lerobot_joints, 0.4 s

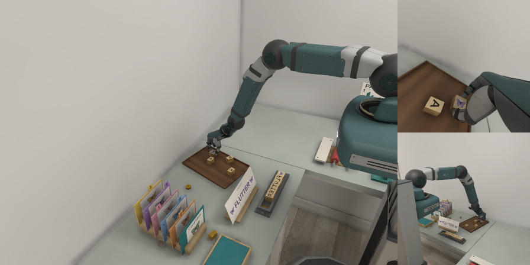R joints 13 84 75 -16 12, 673 -115 30, 5 12 -99, 93 -38 0, 15, tips 15 26 124, 15 67 125, 6 44 72. Torso joints 868. Camera 146 840 847, 45 -71 -54, -86 -50 -6
{"j1.pos": 12.6, "j2.pos": 83.7, "j3.pos": 75.0, "j4.pos": -16.2, "j5.pos": 12.2, "grip.pos": 15, "thumb_x.pos": 15.3, "thumb_y.pos": 25.8, "thumb_z.pos": 124.2, "index_x.pos": 15.4, "index_y.pos": 67.1, "index_z.pos": 124.8, "middle_x.pos": 6.3, "middle_y.pos": 43.7, "middle_z.pos": 71.7, "t1.pos": 867.7}

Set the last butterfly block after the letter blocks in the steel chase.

{"j1.pos": 11.4, "j2.pos": 77.8, "j3.pos": 85.0, "j4.pos": -22.3, "j5.pos": 13.0, "grip.pos": 0, "thumb_x.pos": 16.3, "thumb_y.pos": 36.8, "thumb_z.pos": 122.2, "index_x.pos": 16.2, "index_y.pos": 57.4, "index_z.pos": 123.3, "middle_x.pos": 6.4, "middle_y.pos": 43.7, "middle_z.pos": 66.8, "t1.pos": 867.7}
